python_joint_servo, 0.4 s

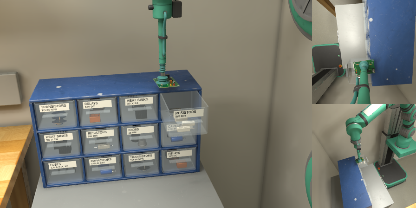R joints 77 21 12 79 -23 81 -106, 189 -569 288, 1 0 -100, 10 -100 1, 0. Torso joints 535. Camera 321 256 581, -13 -92 -38, -99 15 -2
arm.servo_j([1.352, 0.367, 0.204, 1.374, -0.393, 1.408, -1.853])
arm.gripper.move(0.000)
torso.move(0.535)

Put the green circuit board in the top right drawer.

arm.servo_j([1.410, 0.278, 0.234, 1.473, -0.385, 1.364, -1.813])
